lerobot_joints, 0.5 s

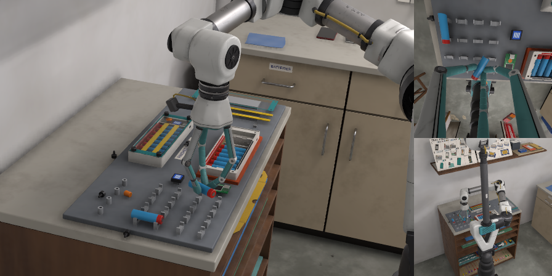R joints 115 24 -106 102 -75 79 9, 465 14 69, 0 0 -100, -41 -91 0, 10, tips 0 -23 199, 5 4 199, -4 3 199. Torso joints 269. Base. Camera 109 1169 757, 27 -86 -43, -94 -33 7
{"j1.pos": 114.6, "j2.pos": 24.3, "j3.pos": -106.0, "j4.pos": 102.5, "j5.pos": -75.4, "j6.pos": 78.6, "j7.pos": 8.9, "grip.pos": 6, "thumb_x.pos": 0.0, "thumb_y.pos": -22.6, "thumb_z.pos": 198.7, "index_x.pos": 5.0, "index_y.pos": 3.5, "index_z.pos": 198.7, "middle_x.pos": -3.7, "middle_y.pos": 3.5, "middle_z.pos": 198.8, "t1.pos": 269.1, "forward.pos": 0.0, "left.pos": 0.0, "turn_left.pos": 0.0}

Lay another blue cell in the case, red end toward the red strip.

{"j1.pos": 119.7, "j2.pos": 41.7, "j3.pos": -113.9, "j4.pos": 108.6, "j5.pos": -75.7, "j6.pos": 77.8, "j7.pos": 66.5, "grip.pos": 6, "thumb_x.pos": 0.0, "thumb_y.pos": -9.6, "thumb_z.pos": 195.3, "index_x.pos": -9.5, "index_y.pos": -5.4, "index_z.pos": 192.2, "middle_x.pos": 11.0, "middle_y.pos": -7.2, "middle_z.pos": 190.9, "t1.pos": 272.9, "forward.pos": 0.0, "left.pos": 0.0, "turn_left.pos": 0.0}
